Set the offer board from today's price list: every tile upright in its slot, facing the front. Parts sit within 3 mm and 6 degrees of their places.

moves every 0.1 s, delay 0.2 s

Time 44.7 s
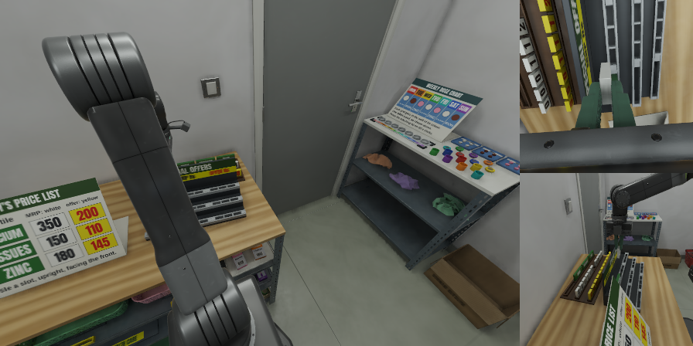C541 R417627401500600500527500404011e446522325

R500537496
R501525498
R501514499
R501505499
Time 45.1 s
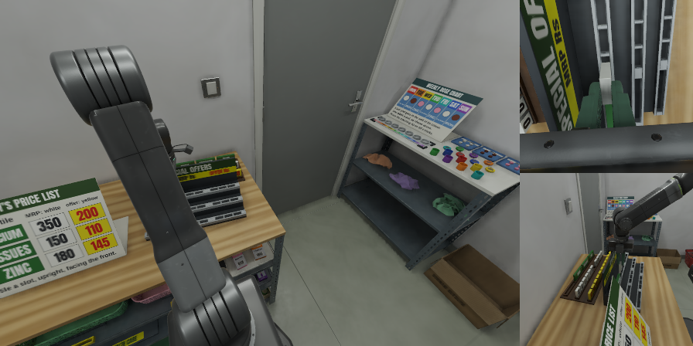C541 R416646398500600499527499404011e441527331

R501501499
hold
hold
hold
hold
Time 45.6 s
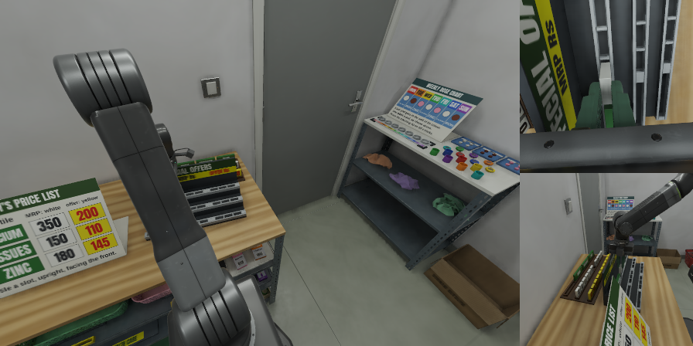C541 R417648398500600500527500404011e440528333

hold
R501499500
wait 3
R500501499
R500503499
R501504499
R501505499
R501506499
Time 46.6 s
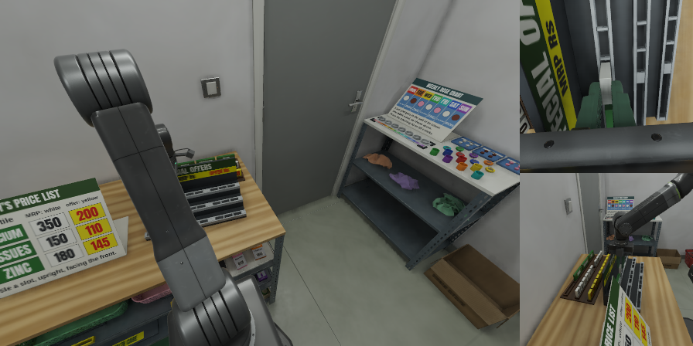C541 R416649398500600500527500404011e440529333

R501507499
R501508499
R501506499
R501503499500500500500
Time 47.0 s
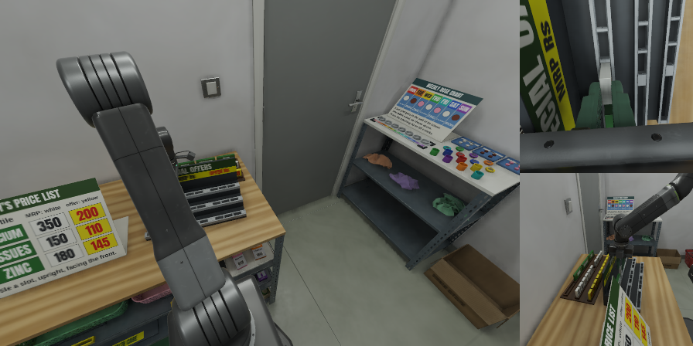C541 R417652398500600500527500404011e439530335

hold
hold
hold
R501499499500500500515
